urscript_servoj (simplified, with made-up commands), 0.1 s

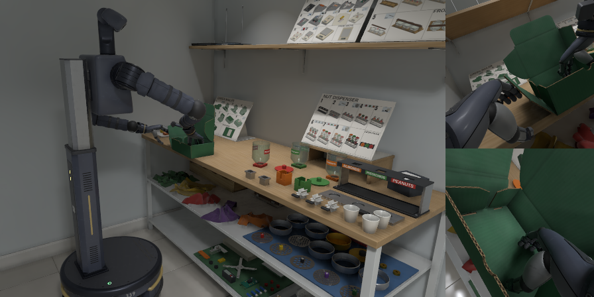R joints 62 18 -100 85 27 -49 68, 534 23 797, 1 1 -100, 90 43 1, 72, tips 14 3 124, 20 89 126, 4 91 125, -12 92 122, -28 94 108. L joints -20 39 -12 106 -30 1 75, 462 243 837, 55 -36 -75, -78 10 -62, 64, tips 15 -8 124, 21 -86 126, 4 -87 125, -12 -87 122, -27 -88 109. Torso joints 756. Base. Camera -496 -1687 1354, 57 78 -26, 81 -58 2
right: servoj([1.0800, 0.3162, -1.7477, 1.4812, 0.4725, -0.8635, 1.1788])
right: rq_move(64)
right: set_thumb([0.014, 0.003, 0.124])
right: set_index([0.020, 0.089, 0.126])
right: set_middle([0.004, 0.091, 0.125])
right: set_ring([-0.012, 0.092, 0.122])
right: set_little([-0.028, 0.094, 0.108])
left: servoj([-0.3524, 0.6854, -0.2163, 1.8555, -0.5298, 0.0149, 1.3102])
left: rq_move(86)
left: set_thumb([0.015, -0.008, 0.124])
left: set_index([0.021, -0.086, 0.126])
left: set_middle([0.004, -0.087, 0.125])
left: set_ring([-0.012, -0.087, 0.122])
left: set_little([-0.027, -0.088, 0.109])
set_torso([0.756])
set_base([0.000, 0.000, 0.0000])

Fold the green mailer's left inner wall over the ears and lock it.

right: servoj([1.0593, 0.3088, -1.7593, 1.4469, 0.4642, -0.8435, 1.1774])
right: rq_move(61)
right: set_thumb([0.015, 0.004, 0.125])
right: set_index([0.021, 0.091, 0.126])
left: servoj([-0.1694, 0.9701, -0.4916, 1.9532, -0.3937, -0.1821, 1.3823])
left: rq_move(85)
left: set_thumb([0.015, -0.007, 0.124])
left: set_index([0.021, -0.087, 0.125])
left: set_little([-0.027, -0.089, 0.109])
set_torso([0.755])
set_base([0.000, 0.000, -0.0001])
